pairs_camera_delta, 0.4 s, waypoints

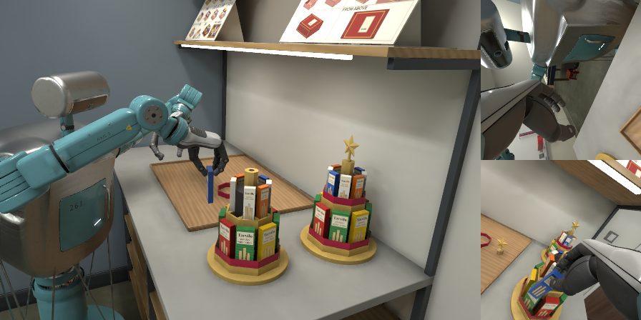R -74 23 861, 11 80 59, 95 -26 17, 9, tips 15 32 125, 22 56 126, 4 56 125. L -222 -18 1097, 25 92 -30, 90 -11 42, 42, tips 15 -18 124, 21 -76 126, 4 -75 125. Base. Camera 568, 3 -95 -32

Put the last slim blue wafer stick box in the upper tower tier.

R: position x=+34 y=+2 z=-34 rotation rx=-8.1 ry=-14.1 rz=-17.2 grip=-9 thumb thumb_x=+1 thumb_y=+13 thumb_z=-3 index index_x=-1 index_y=-7 index_z=-3 middle middle_x=+0 middle_y=-4 middle_z=-2 | L: position x=+0 y=+0 z=+0 grip=-1 thumb thumb_x=+0 thumb_y=+0 thumb_z=+0 index index_x=+0 index_y=+0 index_z=+0 middle middle_x=+0 middle_y=+0 middle_z=+0 | base forward=+0 left=+0 turn_left=+0.0
